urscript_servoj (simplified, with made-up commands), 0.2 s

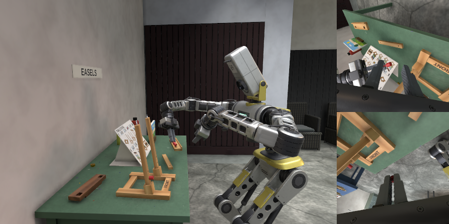R joints 95 34 -91 82 122 -68 93, 503 -45 870, -5 60 -80, -77 -54 -35, 6. L joints 80 60 -68 120 106 -58 35, 414 90 916, 19 -72 -66, 45 67 -60, 38. Torso joints 249. Base. Camera 750 1114 1198, -19 -97 -14, -98 19 -1
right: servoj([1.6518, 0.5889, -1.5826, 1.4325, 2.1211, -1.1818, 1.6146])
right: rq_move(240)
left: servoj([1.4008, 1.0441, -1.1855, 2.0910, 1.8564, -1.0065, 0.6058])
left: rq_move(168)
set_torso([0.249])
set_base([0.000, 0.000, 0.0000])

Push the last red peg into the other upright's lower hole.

right: servoj([1.6547, 0.5884, -1.5825, 1.4336, 2.1209, -1.1837, 1.6175])
right: rq_move(254)
left: servoj([1.3323, 1.0742, -1.2015, 2.1113, 1.8587, -0.8124, 0.4377])
set_torso([0.248])
set_base([0.000, 0.000, 0.0001])
